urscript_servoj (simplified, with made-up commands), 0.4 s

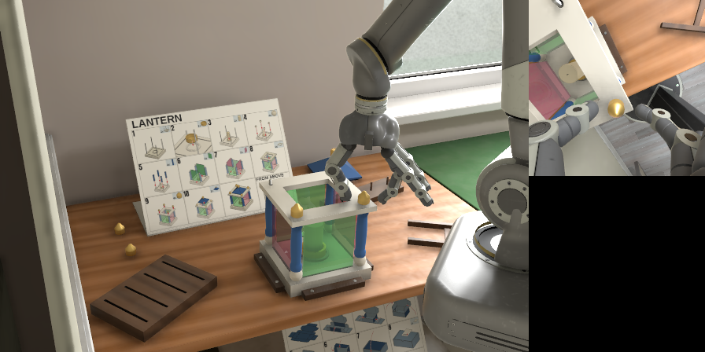R joints 12 3 -18 136 -12 48 119, 360 -172 201, 0 0 -100, -95 -31 0, 51, tips 0 -38 176, 30 119 162, 0 36 177, -30 119 162. Torso joints 776. Base. Camera 22 922 793, 41 -80 -44, -89 -45 -1
servoj([0.2081, 0.0448, -0.3156, 2.3749, -0.2013, 0.8439, 2.0693])
rq_move(169)
set_thumb([0.000, -0.038, 0.176])
set_index([0.030, 0.119, 0.162])
set_middle([0.000, 0.036, 0.177])
set_ring([-0.030, 0.119, 0.162])
set_torso([0.776])
set_base([0.000, 0.000, 0.0000])

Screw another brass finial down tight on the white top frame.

servoj([0.2036, -0.0156, -0.3137, 2.3465, -0.2581, 0.9451, 2.0656])
rq_move(168)
set_thumb([0.000, -0.039, 0.176])
set_index([0.030, 0.124, 0.157])
set_middle([0.000, 0.037, 0.177])
set_ring([-0.030, 0.125, 0.156])
set_base([0.000, 0.000, 0.0003])
